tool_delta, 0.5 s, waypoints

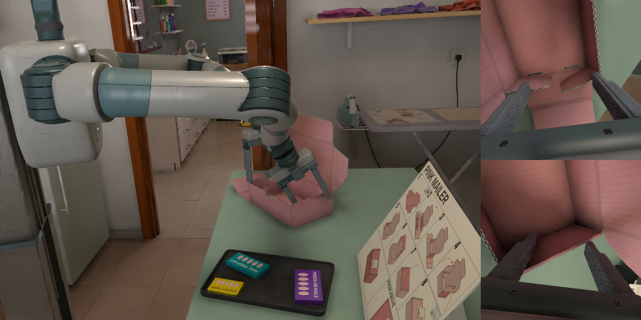R 191 550 1143, 45 88 15, 88 -47 12, 81. L 51 527 1331, 0 100 -1, -88 0 -47, 103. Base. Camera 610, -2 33 94, 100 6 0

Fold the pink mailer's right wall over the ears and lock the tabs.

R502491506495496488504 L498499513501500500501 B500500501
